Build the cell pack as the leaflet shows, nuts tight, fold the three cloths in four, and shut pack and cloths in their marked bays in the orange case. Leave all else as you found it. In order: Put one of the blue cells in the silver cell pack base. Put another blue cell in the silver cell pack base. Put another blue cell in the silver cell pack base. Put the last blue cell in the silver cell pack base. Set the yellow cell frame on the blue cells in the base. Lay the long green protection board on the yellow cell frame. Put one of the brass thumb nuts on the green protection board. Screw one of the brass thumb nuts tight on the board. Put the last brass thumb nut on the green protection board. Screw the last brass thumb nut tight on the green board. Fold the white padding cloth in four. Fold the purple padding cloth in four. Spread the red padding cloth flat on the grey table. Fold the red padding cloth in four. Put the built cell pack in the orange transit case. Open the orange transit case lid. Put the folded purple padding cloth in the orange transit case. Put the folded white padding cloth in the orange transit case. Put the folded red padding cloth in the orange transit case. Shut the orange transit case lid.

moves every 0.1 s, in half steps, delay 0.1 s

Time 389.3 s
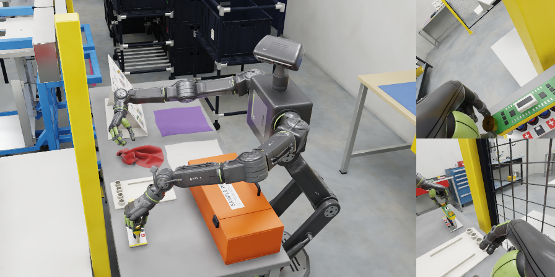C534 R421783661555566448439489422040t515519625i524574625m507574625r490540566l478539559e482752719 L445793546500600500596500529010t512471624i517437625m506456575r490459567l479460560e543728549

Lt496487498i506510497
Lt497487499i504511498
Lt498487499
Li499510498
Lt496499500i503500500
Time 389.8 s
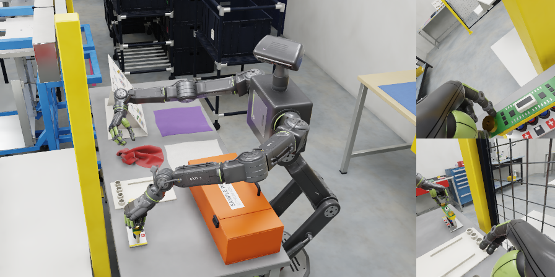C534 R421783661555566448439489422040t515519625i524574625m507574625r490540566l478539559e482752719 L445793546500600500596500529002t503466625i527441625m506456575r490459567l479460560e543728549

Lt495502500i505498500
Lt496503500i503496500
Lt502506500i498494500
Lt510508500i490492500
Lt516508500i485493500
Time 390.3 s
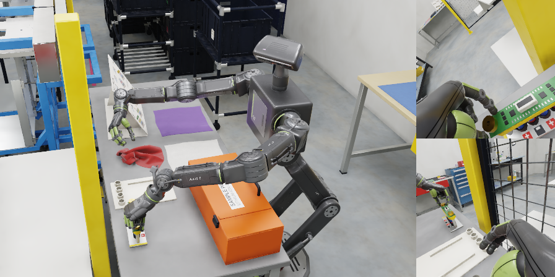C534 R421783661555566448439489421040t515519625i524574625m507574625r490540566l478539559e482752719 L445793545500600500596500529007t500469625i529437625m506456575r490459567l479460560e543729549

Lt514505499i487497500
Lt509499499i493502499
Lt503492498i498508498
Lt501489498i501511498
Lt498490498i501509498
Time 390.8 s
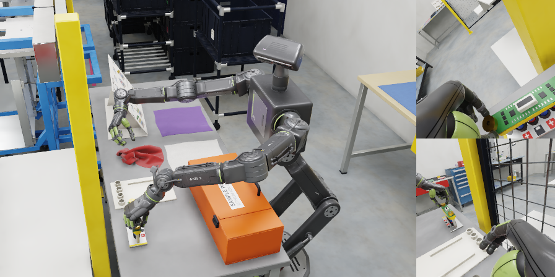C534 R421783661555566448439489421040t515519625i524574625m507574625r490540566l478539559e482752719 L445793545500600500596500529011t516472624i515436624m506456575r490459567l479460560e543729549

Li502508498
Lt497491498i503508498
Lt496490498i504508498
Lt495489498i505509498
Lt495488498i505510498
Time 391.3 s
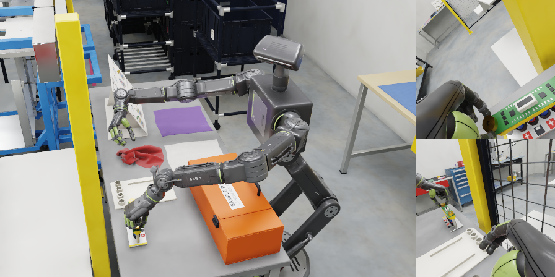C534 R421783661555566448439489422040t515519625i524574625m507574625r490540566l478539559e482752719 L445793546500600500596500529010t511471624i518437625m506456575r490459567l479460560e543729549

Lt496487499i505511498
Lt498487499i503511498
Lt499488499i501510498
Lt496498500i503501500
Lt495501500i504499500
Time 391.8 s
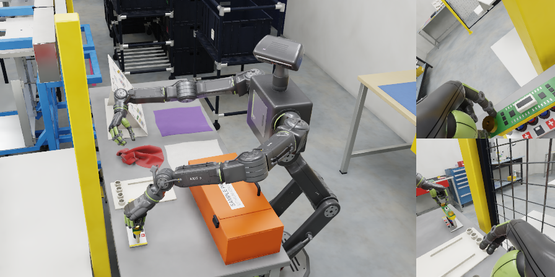C534 R421783661555566448439489422040t515519625i524574625m507574625r490540566l478539559e482752719 L445793546500600500596500529001t502465625i528442625m506456575r490459567l479460560e543728549

Lt495502500i504497500
Lt500505500i500495500
Lt507508500i493492500
Lt515509500i487492500
Lt516507499i486494499
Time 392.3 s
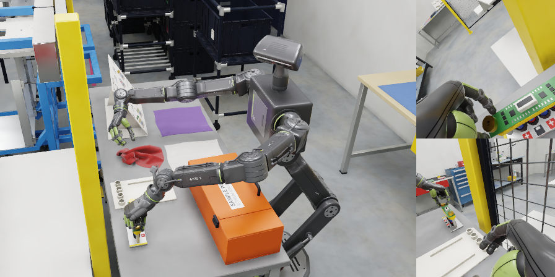C534 R421783661555566448439489421040t515519625i524574625m507574625r490540566l478539559e482752719 L445793545500600500596500529011t502471625i527435625m506456575r490459567l479460560e543729549

Lt511501499i491500499
Lt505494499i496506499
Lt501489498i500511499
Lt498489498i501511498
hold
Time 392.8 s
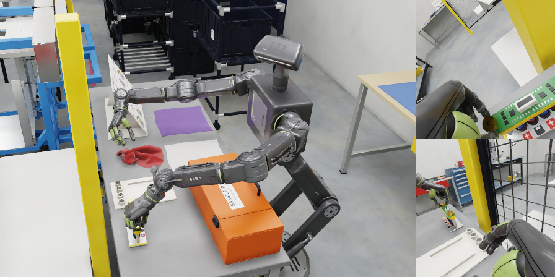C534 R421783661555566448439489421040t515519625i524574625m507574625r490540566l478539559e482752719 L445793545500600500596500529011t516472624i515436625m506456575r490459567l479460560e543729549

Lt497491498i502508498
Lt497491498i504508498
Lt496490498i505509498
Lt495489499i505510498
Lt496487499i505510498
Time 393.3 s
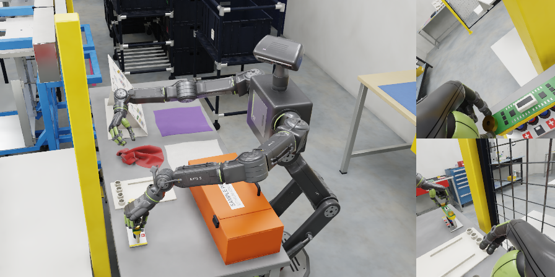C534 R421783661555566448439489422040t515519625i524574625m507574625r490540566l478539559e482752719 L445793545500600500596500529009t510471624i520437625m506456575r490459567l479460560e543729549

Lt497487499i504511498
Lt499487498i502511497
Lt496497500i503503500
Lt495500500i503500500
Lt494502500i504498500
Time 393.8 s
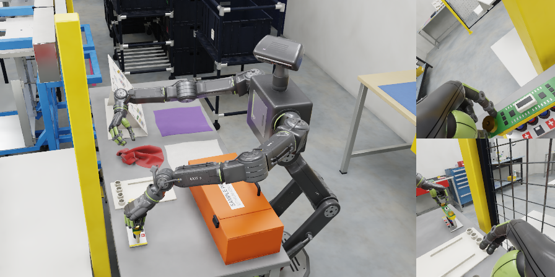C534 R421783661555566448439489422040t515519625i524574625m507574625r490540566l478539559e482752719 L445793546500600500596500529002t501466625i529441625m506456575r490459567l479460560e543728549

Lt498503500i502496500
Lt504507500i496493500
Lt513508500i489491500
Lt516508500i485493500
Lt513503499i488498500
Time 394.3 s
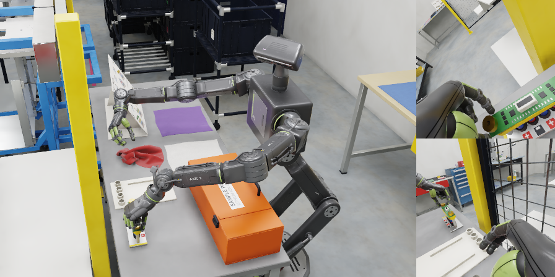C534 R421783661555566448439489421040t515519625i524574625m507574625r490540566l478539559e482752719 L445793545500600500596500529013t506473625i524433625m506456575r490459567l479460560e543729549

Lt507497499i494504499
Lt503491498i499509498
Lt501489498i501511498
Lt498491498
Lt498491498i502508498
Lt497491498i503508498
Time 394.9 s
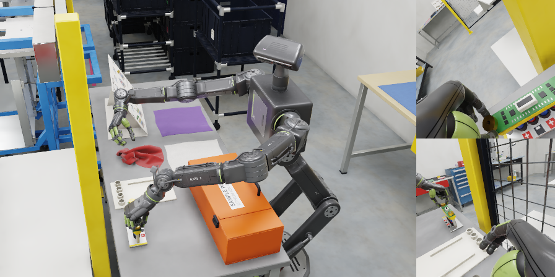C534 R421783661555566448439489421040t515519625i524574625m507574625r490540566l478539559e482752719 L445793545500600500596500529010t515471624i515436625m506456575r490459567l479460560e543729549

Lt496490498i505509498
Lt495489498i505509498
Lt495488499i505510498
Lt496487499i504511498
Lt498487499i503511498
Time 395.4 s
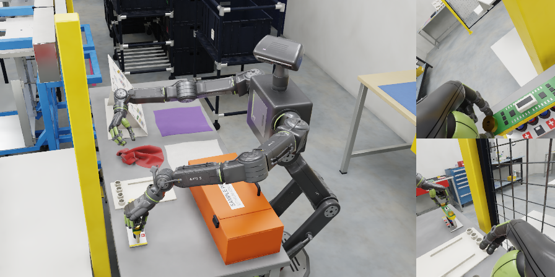C534 R421783661555566448439489422040t515519625i524574625m507574625r490540566l478539559e482752719 L445793546500600500596500529008t507470624i522438625m506456575r490459567l479460560e543729549

Lt500488498i501510497
Lt496498500i503501500
Lt495502500i505498500
Lt496503500i504497500
Lt501506500i499494500
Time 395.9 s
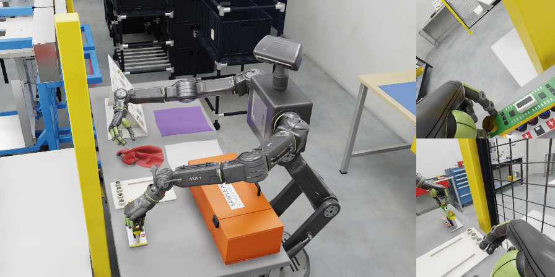C534 R421783661555566448439489422040t515519625i524574625m507574625r490540566l478539559e482752719 L445793546500600500596500529002t499465625i530441625m506456575r490459567l479460560e543728549

L503498503t509508500i491492500
Lt515508500i485492500
Lt515506500i486495500
Lt510500499i492501499
Lt504493499i497507499
